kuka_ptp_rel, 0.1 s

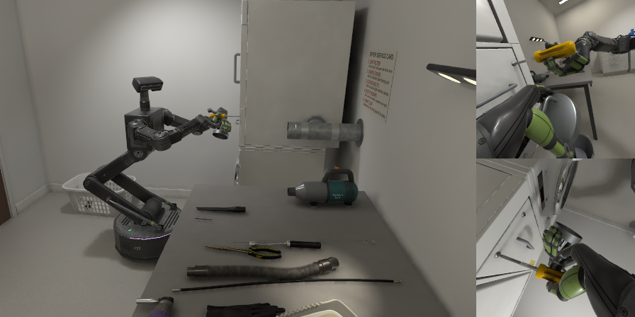R joints 90 46 -77 105 127 -29 157, 514 6 269, 34 84 42, -3 46 -89, 24, tips 14 26 124, 24 65 125, 7 65 126, -10 43 56, -22 41 51. L joints 58 34 -33 92 101 -69 -11, 510 65 141, -13 -59 -80, -52 72 -45, 96, tips 15 14 121, 21 -108 122, 4 -109 125, -12 -106 122, -28 -106 100. Torso joints 216. Base. Camera 877 -2181 747, -10 94 -33, 99 11 2

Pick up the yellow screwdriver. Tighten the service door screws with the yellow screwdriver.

R: PTP_REL {A1 -1.44, A2 -0.08, A3 0.91, A4 0.29, A5 0.58, A6 1.32, A7 -0.67}
R: GRIP(9.1)
L: GRIP(93.2)
